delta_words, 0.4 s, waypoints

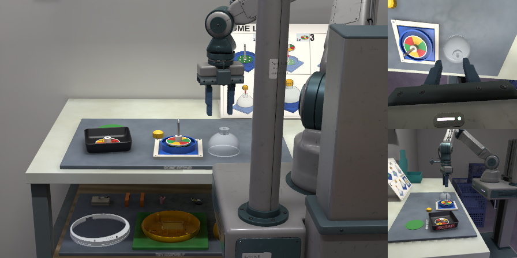R 70 503 1563, 0 100 0, 98 0 19, 42. Base. Camera 627, 0 33 94, 100 -1 0

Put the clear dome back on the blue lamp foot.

R right 15 down 22 away 1 tipaway 0
